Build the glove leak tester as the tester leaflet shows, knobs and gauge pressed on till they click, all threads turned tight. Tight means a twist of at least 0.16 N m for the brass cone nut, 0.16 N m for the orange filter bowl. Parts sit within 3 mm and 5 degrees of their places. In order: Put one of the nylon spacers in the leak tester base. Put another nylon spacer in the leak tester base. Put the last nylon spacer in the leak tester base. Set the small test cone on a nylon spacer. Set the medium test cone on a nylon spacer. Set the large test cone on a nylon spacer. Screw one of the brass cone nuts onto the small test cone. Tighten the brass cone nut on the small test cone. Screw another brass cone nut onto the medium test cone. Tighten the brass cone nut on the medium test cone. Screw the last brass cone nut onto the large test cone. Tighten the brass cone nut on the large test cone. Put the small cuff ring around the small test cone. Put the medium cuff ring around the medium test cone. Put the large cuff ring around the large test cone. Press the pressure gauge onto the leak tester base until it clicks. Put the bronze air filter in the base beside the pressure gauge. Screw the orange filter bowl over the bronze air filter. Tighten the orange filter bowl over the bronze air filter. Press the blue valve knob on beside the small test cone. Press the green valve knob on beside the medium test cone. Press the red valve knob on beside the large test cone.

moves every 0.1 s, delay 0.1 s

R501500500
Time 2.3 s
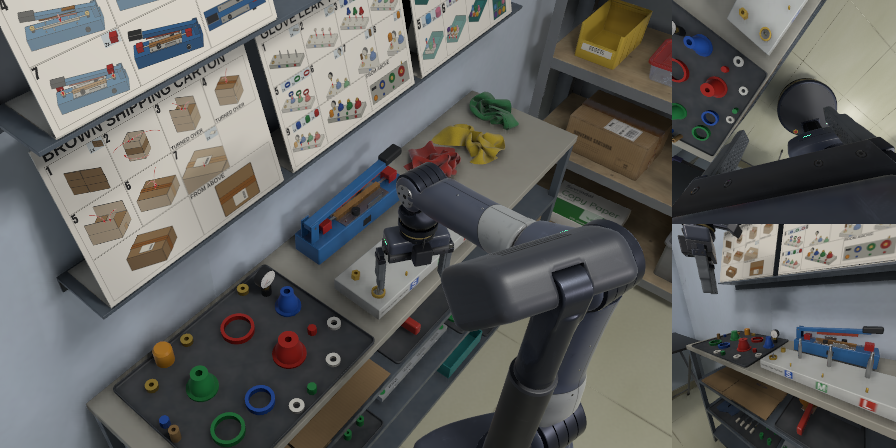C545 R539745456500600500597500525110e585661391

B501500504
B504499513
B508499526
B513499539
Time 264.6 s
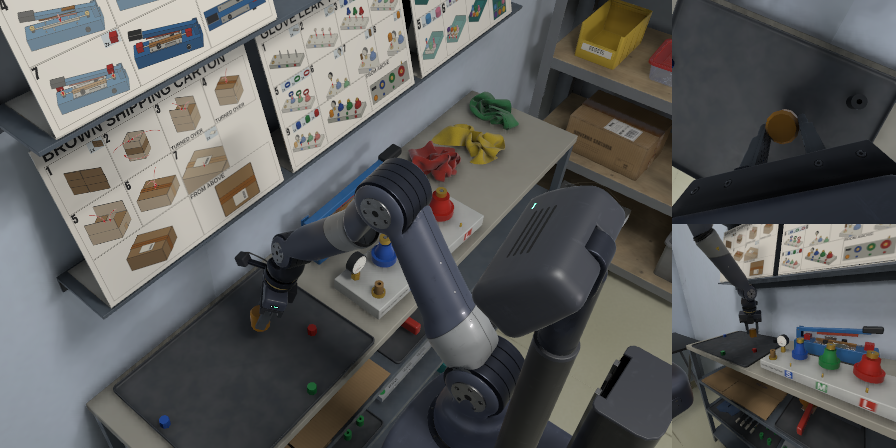C545 R464797473466594498495500600040e525678441

R550491514500485500500
R550491514500485500500
R548491514500486499500
R549491514500485499500
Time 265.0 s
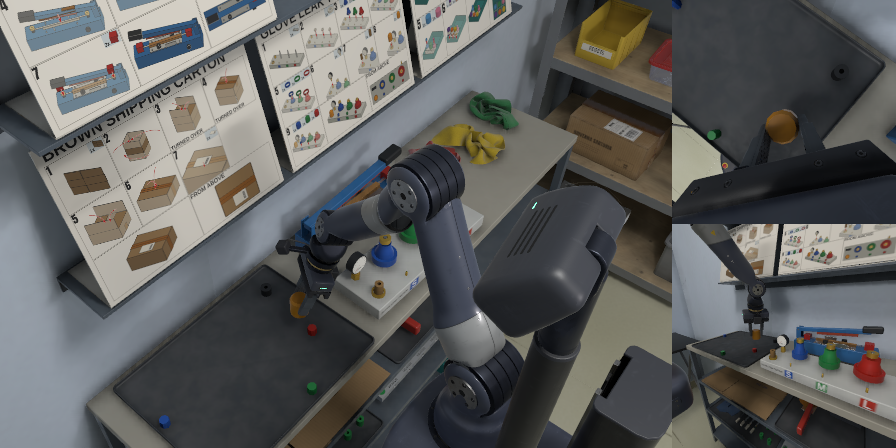C545 R486793480466594490473500596040e538673444

R549491515500485499500
R549492516500485500500
R548494518500485500500
R548495520500484499500
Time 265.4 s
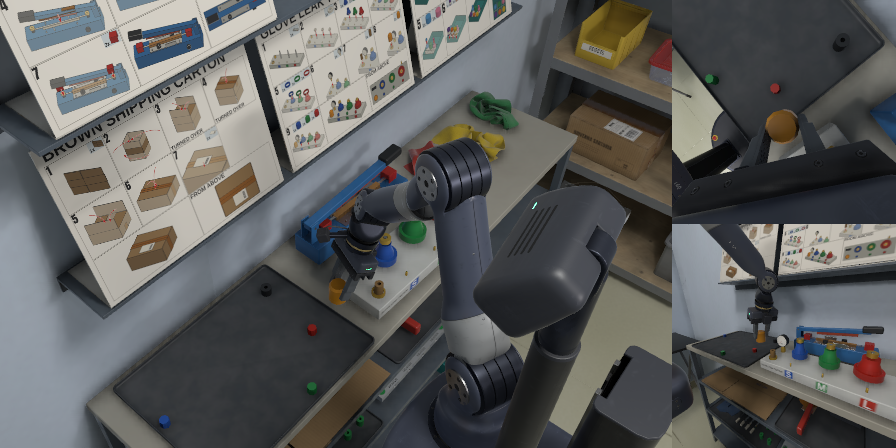C545 R504790486469594484455500589040e548671446

R544496520500485499500
R537498519500487499500
R528499516501490499500
R518500511501493499500
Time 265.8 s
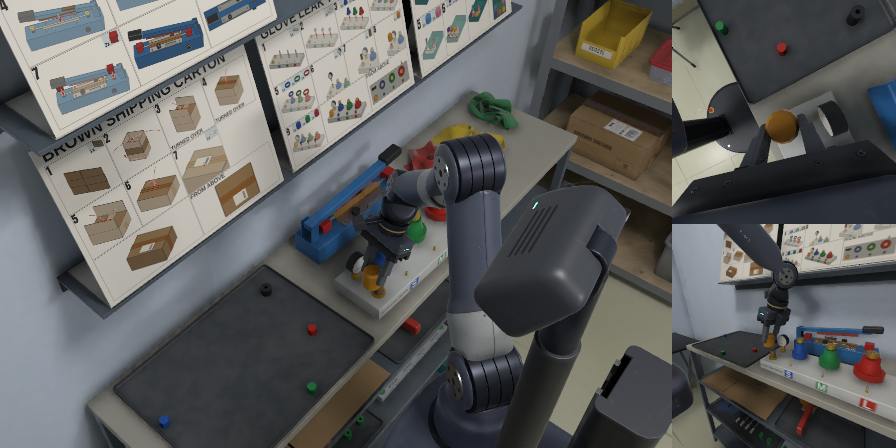C545 R524788495474594477435500576040e555672451

R508500505
R502500502500499500500
hold
hold
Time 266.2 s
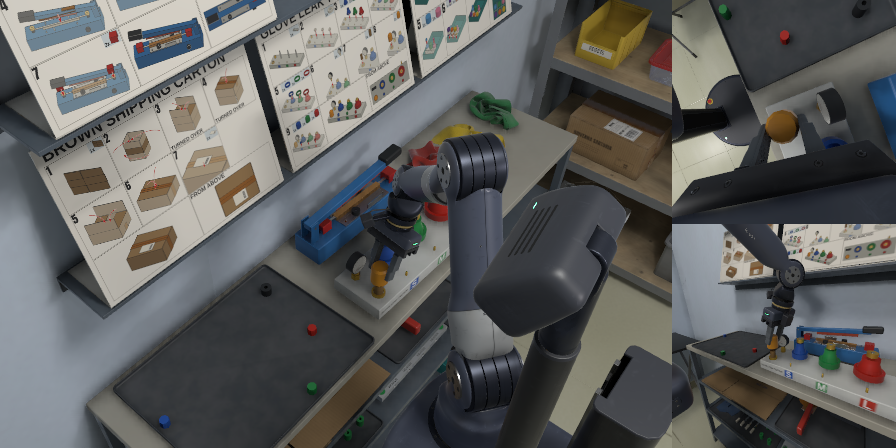C545 R528788497475594477432500573040e557673453

hold
hold
R500500499
R499500499
R499500499
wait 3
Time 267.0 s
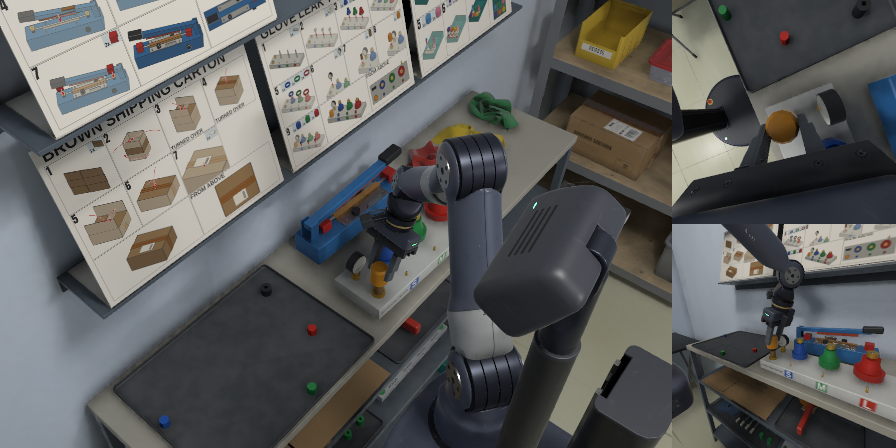C545 R527788497475594477432500573040e556673454

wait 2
R501506500
R502512500
R502516500
R501516500
R500514499
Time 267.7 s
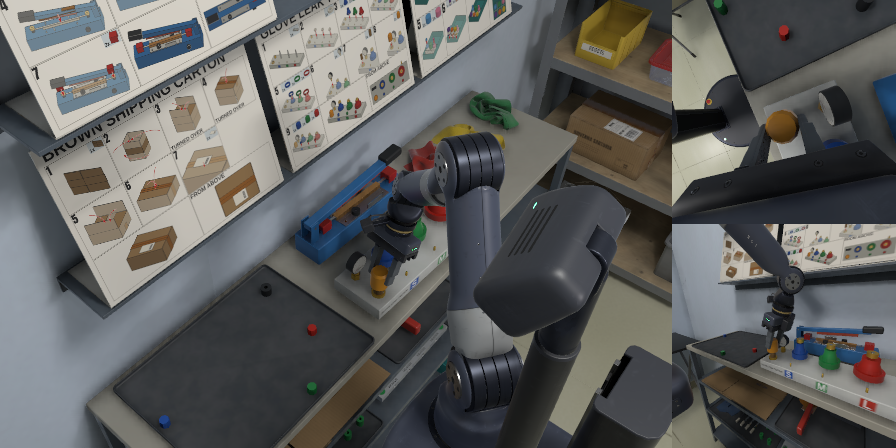C545 R528792497475594477432500573040e556675457

R500511499
R500509500
R500506500
R500504500
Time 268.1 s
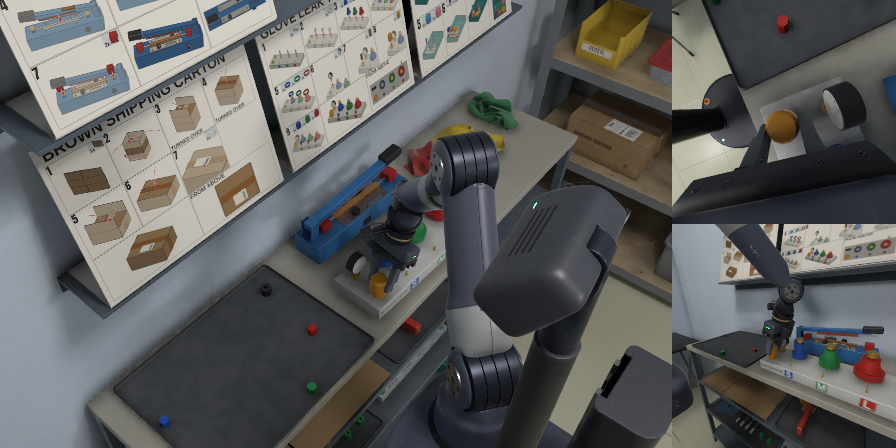C545 R528798497475594477432500573040e555677460

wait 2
R500503500
R500501500
R501501500
R501501501
hold
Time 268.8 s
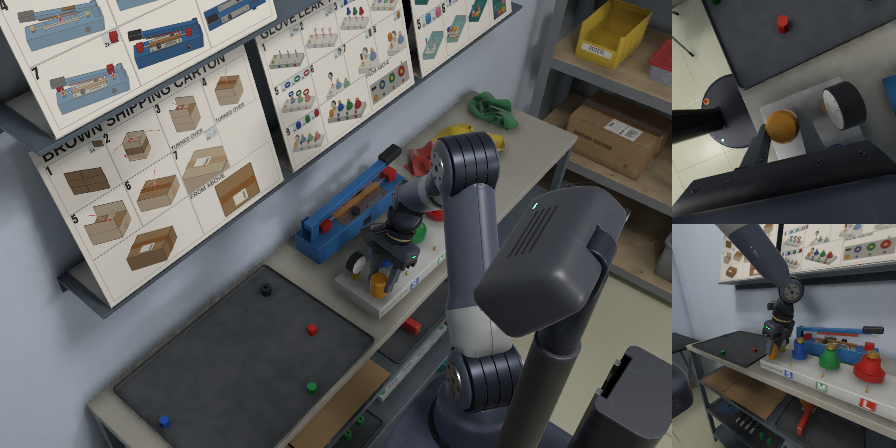C545 R528798497475594477432500573040e555677460

R500501501
R499501501
R498501500
R498501499
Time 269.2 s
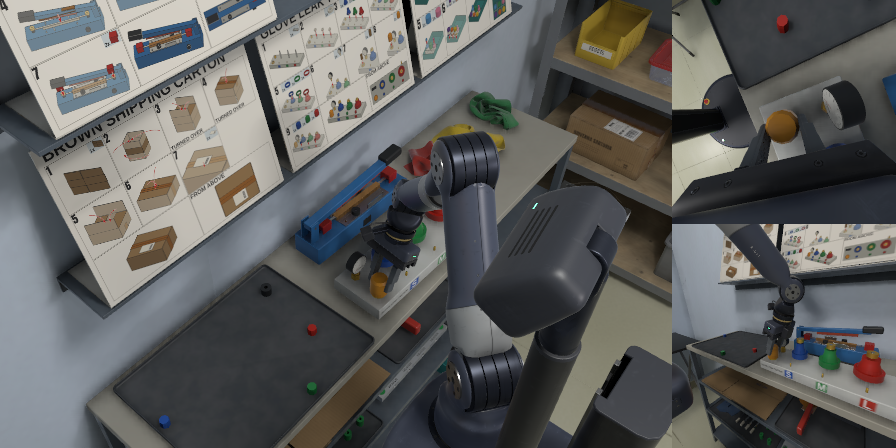C545 R528798498475594476432500573040e555678460

R499501498
R500499498
R501499497
R502499498
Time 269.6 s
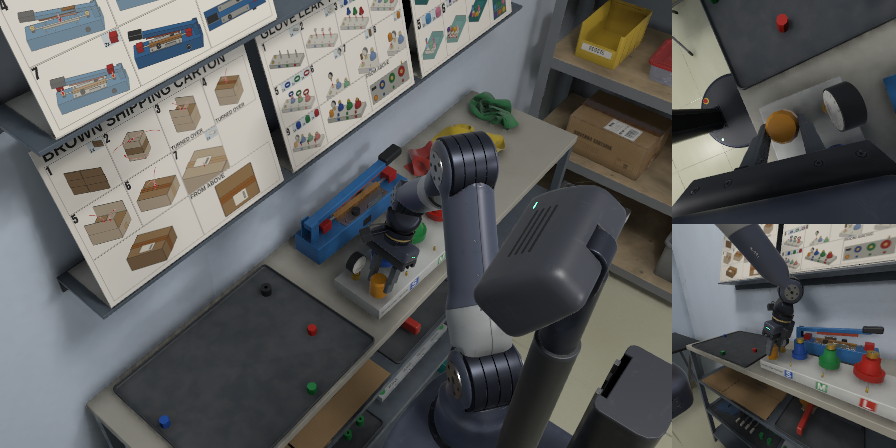C545 R527799497475594477432500573040e555677460

R503499499
R502500500
R502500501
R501499501
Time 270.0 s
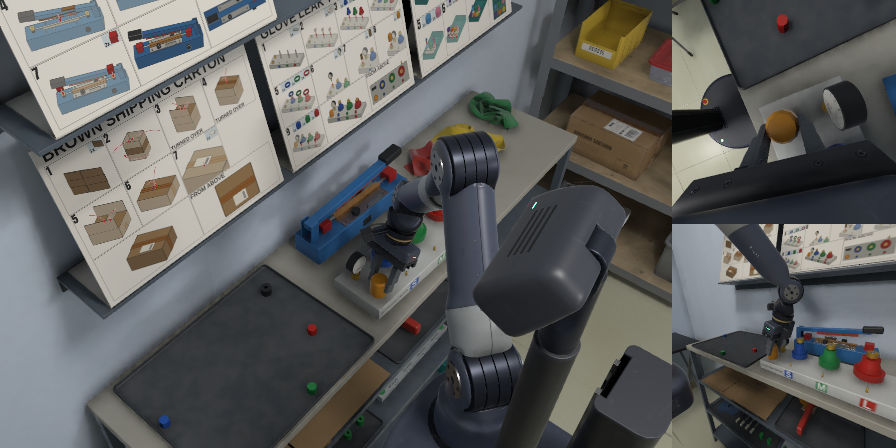C545 R528798497474594477432499573040e555677460

R500499501
R500499500
R500499499
R501501499
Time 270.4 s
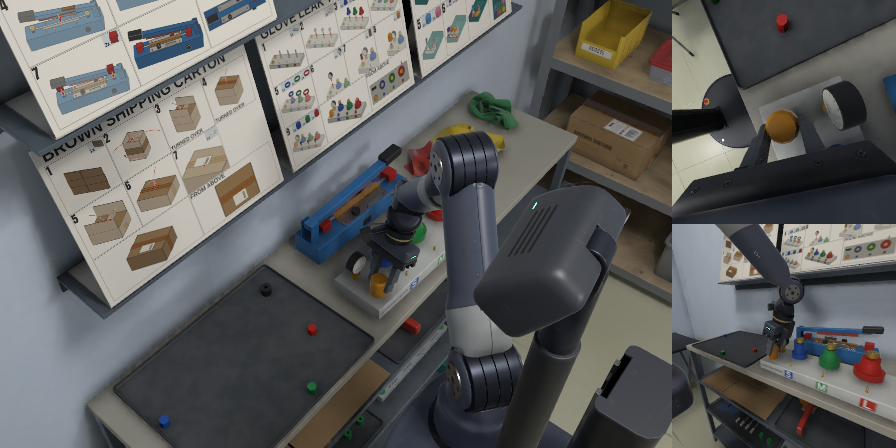C545 R528799498475594476432500573040e555678460

R501502499
R500502499
hold
hold
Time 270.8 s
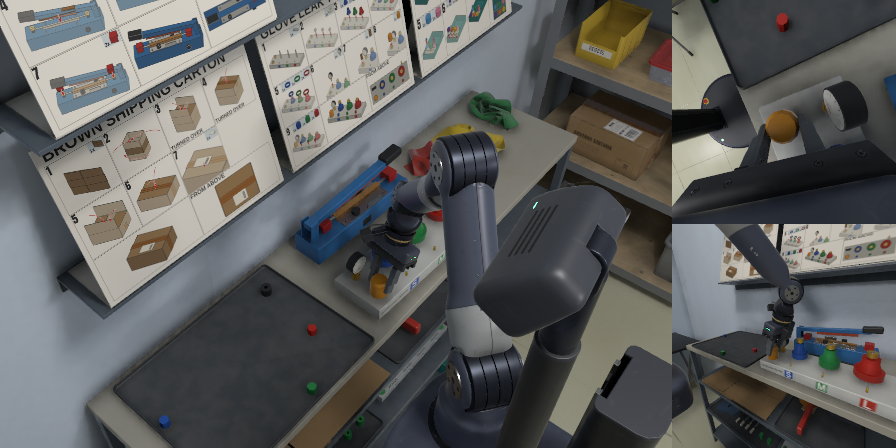C545 R528799497475594477432500573040e555678460

R501501500500500500513
hold
hold
hold
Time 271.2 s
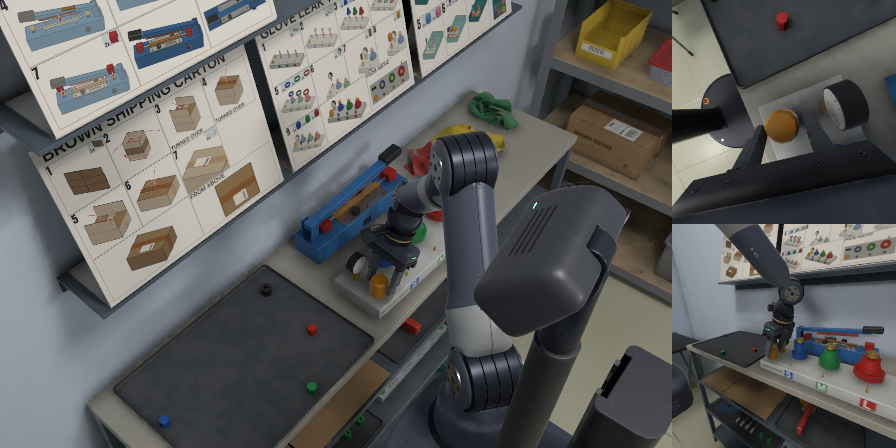C545 R528799497475594477432500573053e555678461

R500500499501498499500
R500500499502494498500
R500500499503489497500
R501500499506483495500
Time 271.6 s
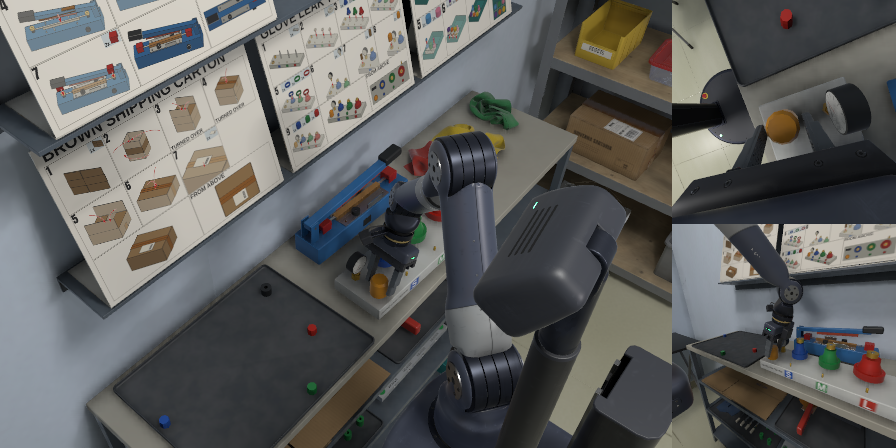C545 R528800497478595477427500569053e554678460

R501500499508478495500
R501499498509477495500
R501499499509477495500
R500500499510476496500
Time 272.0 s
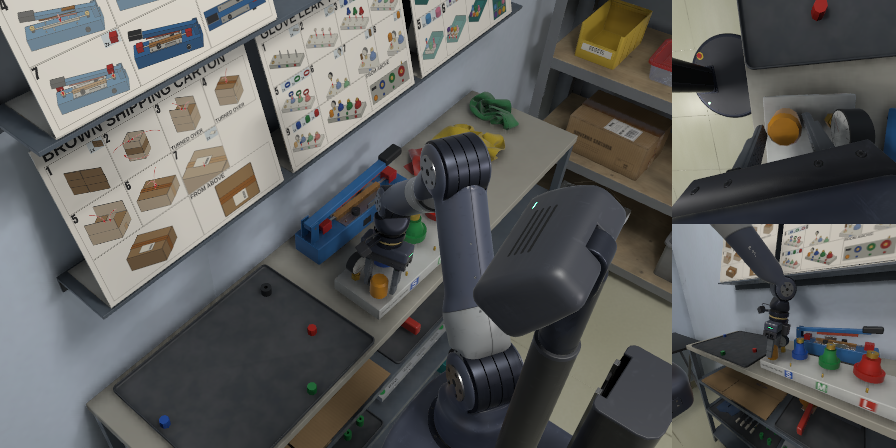C545 R528800497492598484409500542053e551676457

R499500500510478497500
R499500500509480498500
R500500500506485499500
R500499500504490499500
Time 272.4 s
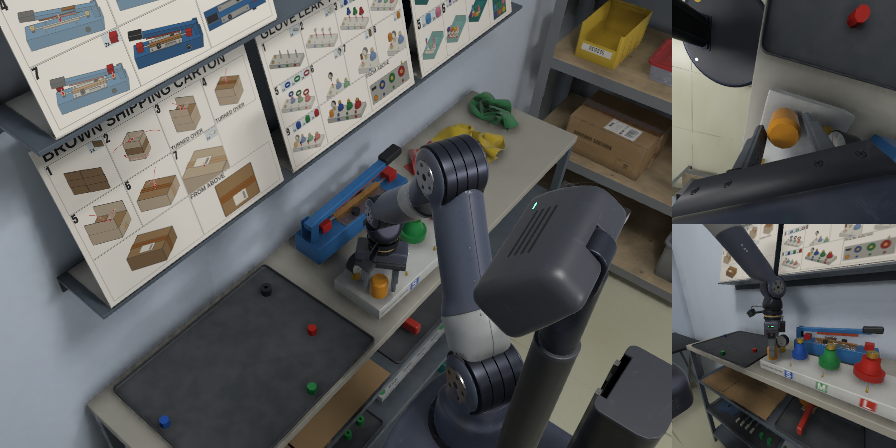C545 R527800497499600496401500511053e549674453

R500499500503490500500
R500500500501486500500
R501500500500484500500
R500500500500483500500
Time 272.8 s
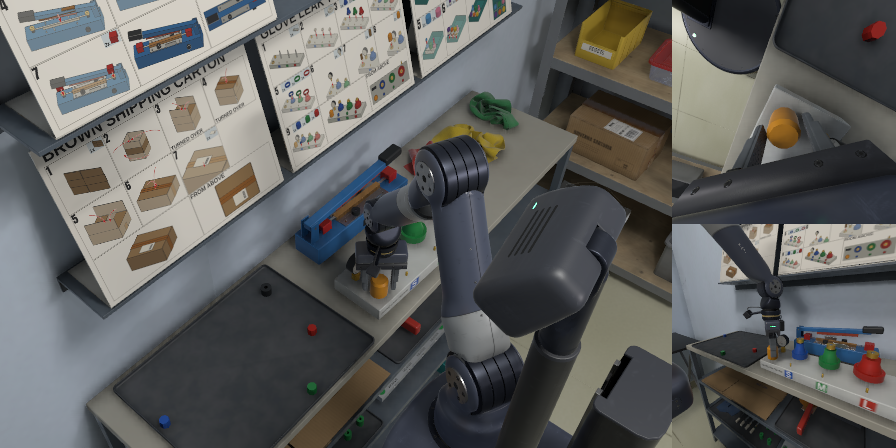C545 R527800497500600500400500493053e548674451

R500500499500487500500
R500500499500494500500
hold
R501499500
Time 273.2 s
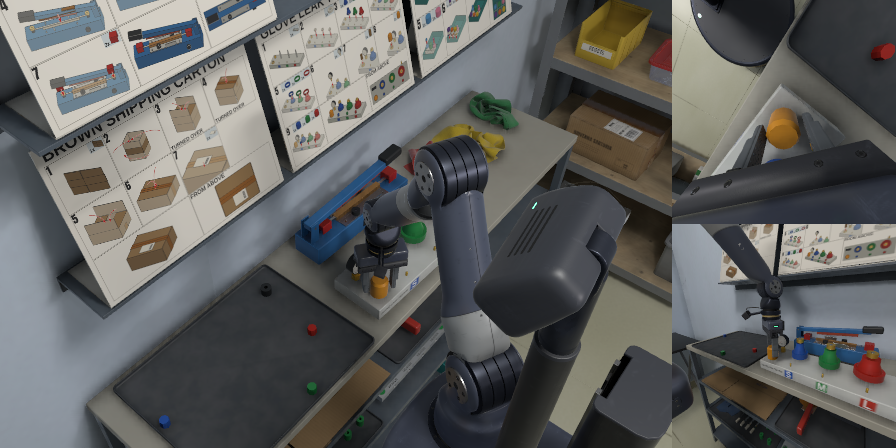C545 R527800497500600500403500477053e548674451

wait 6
R500500500500500500477
hold
hold
R501500499
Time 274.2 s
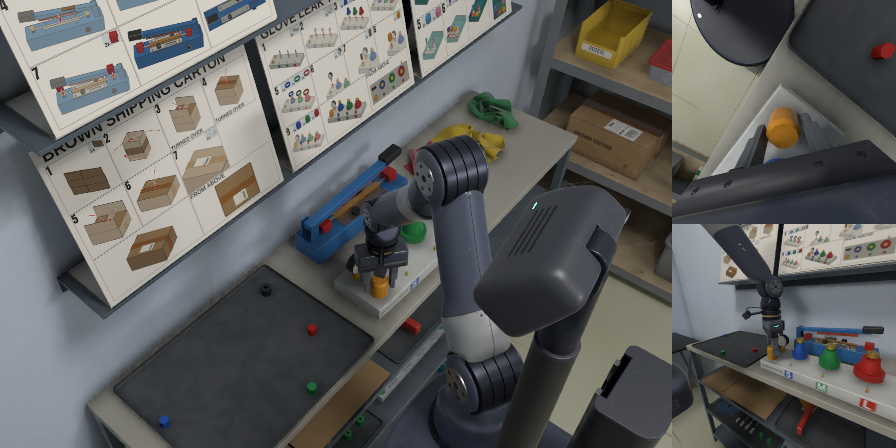C545 R527800497500600500403500478044e548674452

hold
hold
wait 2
R500500499500513500500
R500500499500527500500
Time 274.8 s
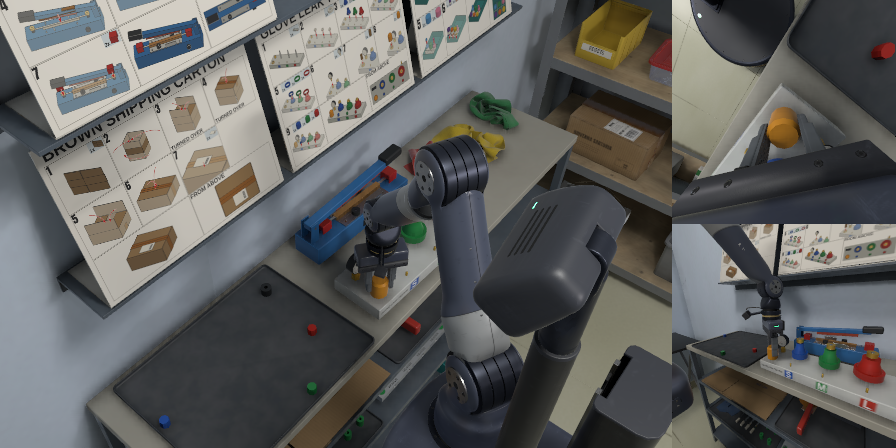C545 R527800497500600500403500478040e548674452

R500500499500540500500
R500500499501550500500
R500500499501555500500
R500500499500556500500
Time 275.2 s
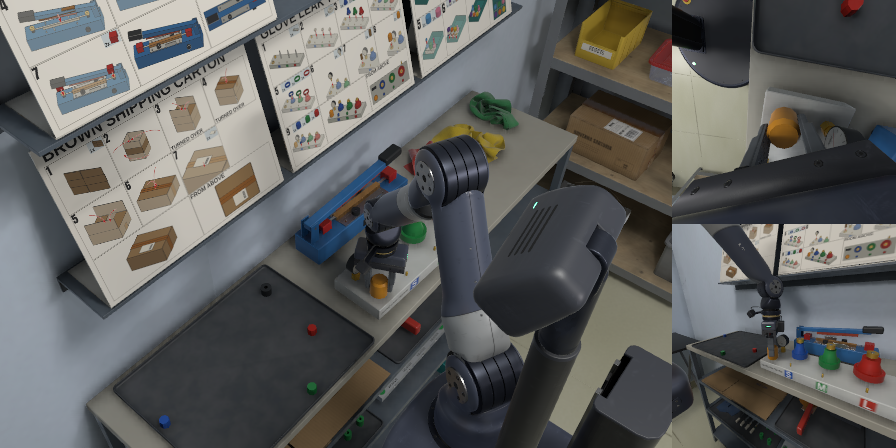C545 R527800497500600500406500533040e548674452

R500500499500555500500
R500500499500556499500
R500500499500556499500
R500500499500556499500
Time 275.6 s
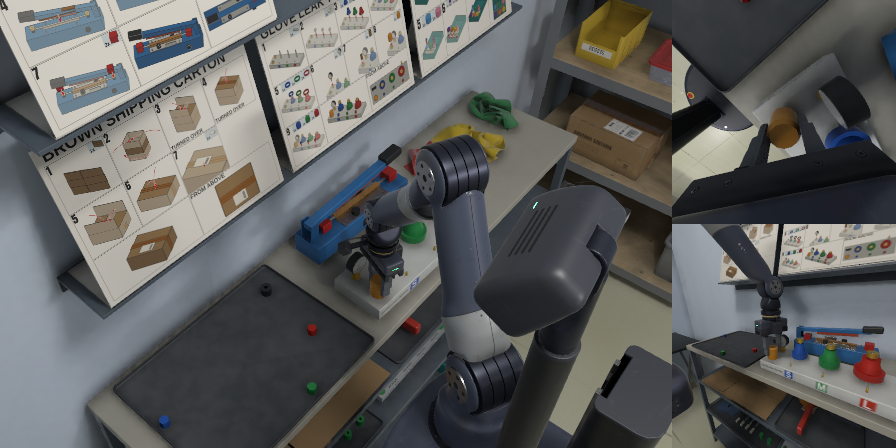C545 R527800497499600500461500592040e548674452

R500500499500556499500
R500500499500555499500
R500500499500555499500
R500500499500555499500
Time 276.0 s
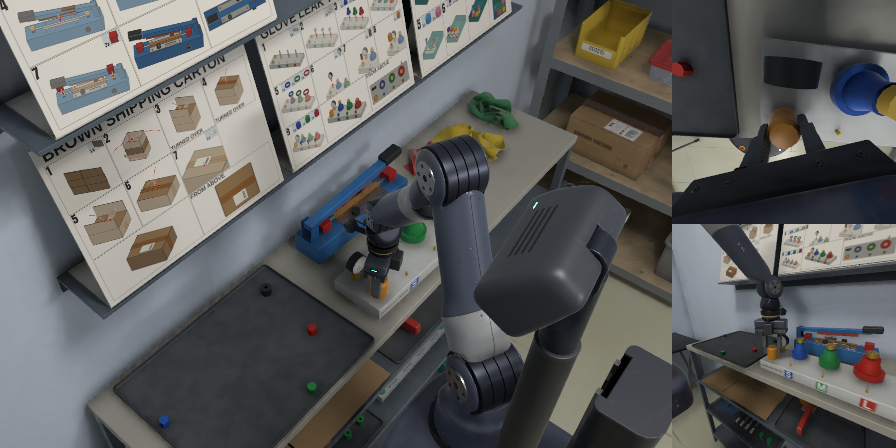C545 R527800497499600500543500590040e548673451

R500500499499556499500
R500500499499556499500
R500500499499555499500
R500500499499554500500
